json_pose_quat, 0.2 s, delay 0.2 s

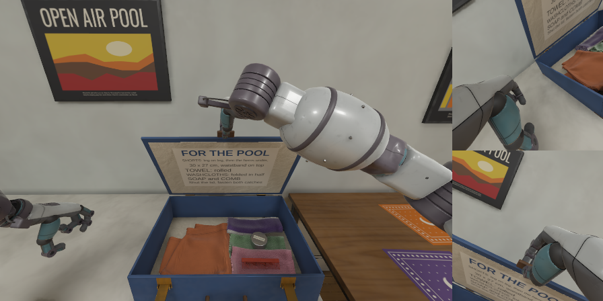R 770 3 541, 49 18 -85, 87 -1 50, 4, tips 21 47 152, 30 71 153, 5 72 154. L 612 484 231, 0 0 -100, -99 14 0, 30, tips 24 -23 134, 24 -93 136, 9 -54 93. Base. Head 0 20. Camera 213 -1 676, 94 0 -34, 0 -100 0
{"right": {"position": [0.770, 0.003, 0.541], "rotation": [0.121, 0.667, 0.694, 0.243], "gripper": 0.004, "thumb": [0.021, 0.047, 0.152], "index": [0.030, 0.071, 0.153], "middle": [0.005, 0.072, 0.154]}, "left": {"position": [0.612, 0.484, 0.231], "rotation": [0.001, -0.655, 0.756, -0.002], "gripper": 0.030, "thumb": [0.024, -0.023, 0.134], "index": [0.024, -0.093, 0.136], "middle": [0.009, -0.054, 0.093]}, "base": [0.000, 0.000, 0.000], "head": [0.000, 0.350]}

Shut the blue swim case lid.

{"right": {"position": [0.792, 0.005, 0.541], "gripper": 0.000, "thumb": [0.025, 0.054, 0.150], "index": [0.030, 0.068, 0.152], "middle": [0.006, 0.070, 0.152]}, "left": {"position": [0.611, 0.485, 0.231], "rotation": [0.001, -0.655, 0.756, -0.003]}, "base": [-0.017, 0.000, 0.000]}
